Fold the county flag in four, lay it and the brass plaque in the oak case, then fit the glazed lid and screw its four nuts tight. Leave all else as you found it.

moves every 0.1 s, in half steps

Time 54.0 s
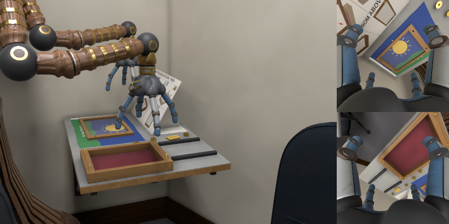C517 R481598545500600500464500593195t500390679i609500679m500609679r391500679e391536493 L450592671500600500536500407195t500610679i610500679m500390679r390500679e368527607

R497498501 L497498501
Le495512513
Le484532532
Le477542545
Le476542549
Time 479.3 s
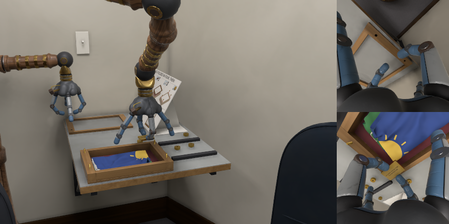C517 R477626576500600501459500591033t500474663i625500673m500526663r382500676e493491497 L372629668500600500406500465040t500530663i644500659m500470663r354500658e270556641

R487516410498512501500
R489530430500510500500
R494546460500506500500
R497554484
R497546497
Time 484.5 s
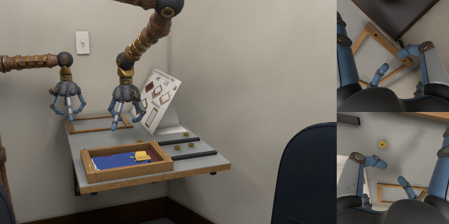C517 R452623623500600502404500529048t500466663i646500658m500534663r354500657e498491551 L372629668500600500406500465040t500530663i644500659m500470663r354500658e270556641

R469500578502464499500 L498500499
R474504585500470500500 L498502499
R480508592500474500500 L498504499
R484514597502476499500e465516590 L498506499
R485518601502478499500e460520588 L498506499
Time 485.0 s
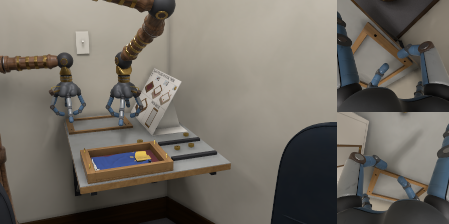C517 R446626650500600502400500498048t500466663i646500658m500534663r354500657e491493575 L372630668500600500406500465040t500530663i644500659m500470663r354500658e270556641

R485518601502478499500e456524582 L499506498
R484516599502478499500e452526577 L499508498
R484516599502478499500e447530575 L497508497
R486518598502478499500e442534572 L497506497500500500500
R488518598504478499500e439534569 L498506499
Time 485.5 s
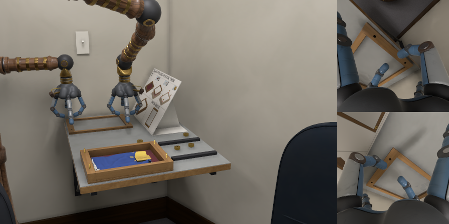C517 R443632678499600501403499477048t500466663i646500658m500534663r354500657e478500596 L372633668500600500406500465040t500530663i644500659m500470663r354500658e271557641

R488516591504478499500e437532567 L499506498
R489512574502482499500e443530553 L499506498
R491508553501488498500 L497504497
R496502526 L497500497
hold
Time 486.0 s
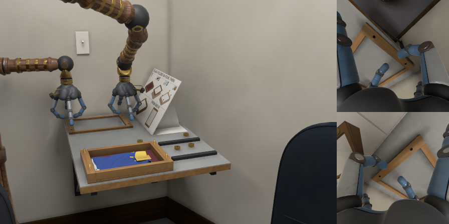C517 R441635693499600501406499465048t500466663i646500658m500534663r354500657e465506608 L372634668500600500406500465040t500530663i644500659m500470663r354500658e271557640

R499496498504500499500
hold
R499502498t500502500m500497500 L498502499
R499516498t500501500m500498499r501500500 L498518499
R497530497498500499500t500504498i496500503m500493497r503500502 L498534499498500501500
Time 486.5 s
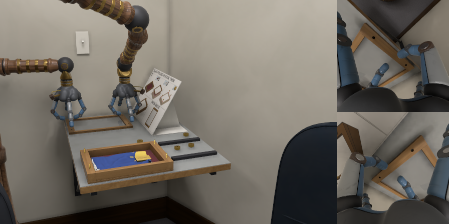C517 R441637693499600502406500465045t500467663i646500658m500532662r355500658e465507608 L372637667500600500406500465040t500530663i644500659m500470663r354500658e271557640

R497532497t500503500i500500499m500497500r500500499 L497536497
R498526499t500502499i499500501m500496498r501500501 L499528498
R499520498499500498500t500498501i503500498m500501502r498500499 L498522499
R497516497t500500501 L498518499
R497508497t500501501m500501502 L498510499
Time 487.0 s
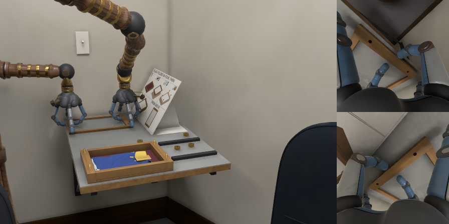C517 R441644693500600500406500465041t500469663i646500657m500530663r354500657e461513609 L372644667499600499406499465040t500530663i644500659m500470663r354500658e273559638

hold
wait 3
R498498499t500503500m500497500 Lt500497500i502500498m500503500
Rt500505500m500495500 Lt500495500m500505500
Rt500505500m500495500 Lt500495500m500505500
Rt500505500m500495500 Lt500495500m500506500
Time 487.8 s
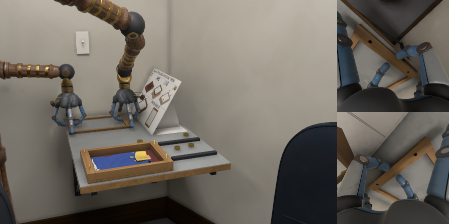C517 R441644693500600500406500465032t500475663i646500658m500526663r354500658e461513609 L372644667500600499406499465032t500526663i643500660m500474663r354500658e273559638

Rt500505500m500495500 Lt500495500m500506500
Rt500505500m500495500 Lt500495500m500506500
Rt500505500m500495500 Lt500495500m500506499
Rt500502500m500500499 Lt500495500m500501499
Rt500503497i499500501m500493495r501500501 Lt500495496i501500499m500509493r501500501
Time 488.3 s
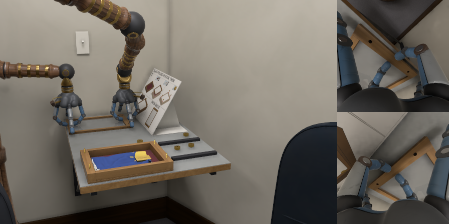C517 R441644693500600501406500465023t500480664i646500658m500523664r354500658e461513609 L372644667500600500406500465023t500520664i643500660m500478665r354500658e273559638

Ri497500502r503500502 Lt500490491i498500502m500517487r505500504
Rt500505497i496500503m500491496r504500503 Lt500487488i494500505m500524481r508500507
Rt500506497i496500503m500491496r504500503 Li492500506m500523483r508500506
Ri493500506m500490495r507500506 Lt500486489i491500506m500524483r508500506
Rt500507496m500489494r507500505 Li494500504r508500506
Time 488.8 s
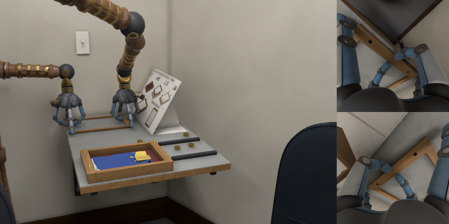C517 R441644693500600501406500465023t500480664i641500662m500522664r359500662e461513609 L372644667500600500406500465023t500520663i632500669m500478664r364500665e273559638

Rt500507495i492500506m500489493r507500505 Li498500501r508500505
Rt500508494i497500502m500488492 Li502500499r508500505
R498498499i498500501m500487492r504500503 Li503500498r508500505
R498496499i497500502m500486491r504500503 L498496499r508500505
Rt500509493i495500503r505500503 Lr508500504
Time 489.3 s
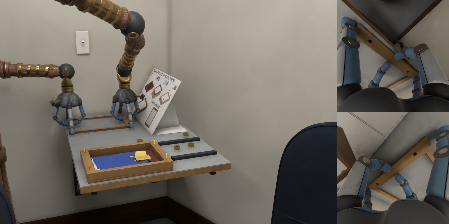C517 R441644693500600500406500465023t500480664i634500667m500522664r368500668e461513609 L372644667500600499406500465023t500520664i627500673m500478664r375500673e273559638

Rt500510493i495500503m500485490r504500502
Rt500510492i495500503m500484489r503500502
Rt500511492i496500502m500483489r503500502 Lt500485488m500523482r505500503
Lr506500503
Rt500512491i497500502m500482487r503500502
Ri497500502m500481487r503500502 Lr504500502
R499494498t500513490i497500502m500480486r504500502 Lr505500502
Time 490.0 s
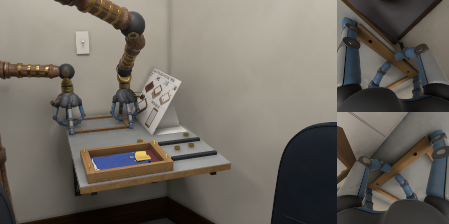C517 R441644693500600500406500465023t500480664i625500673m500522664r375500673e461513609 L372644667500600500406500465022t500520664i626500673m500478664r378500674e273559638

Ri496500502
Rt500514489i496500502m500479485r503500502
Ri496500502m500478484r504500502 Lr506500503
hold
R498488499t500515488i496500502m500477483 L495490497
R498474499i495500502m500476482r506500503e502484506 L495476497
